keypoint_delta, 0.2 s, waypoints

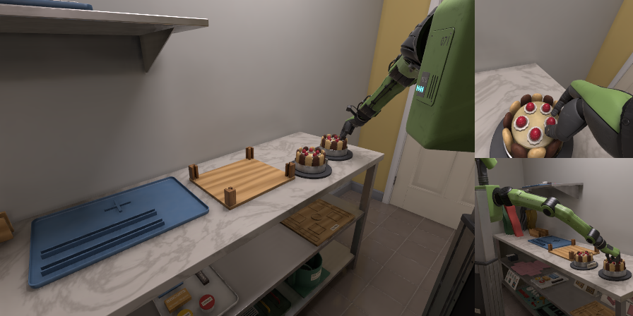R 529 408 1198, -37 93 10, 28 1 96, 10, tips 15 29 125, 15 65 126, 7 43 72, -10 41 65. Base. Camera 1323, -1 39 92, 100 3 0

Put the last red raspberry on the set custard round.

R500494500499501496502501505t500500500i500500500m500501501r500500500 B500500500
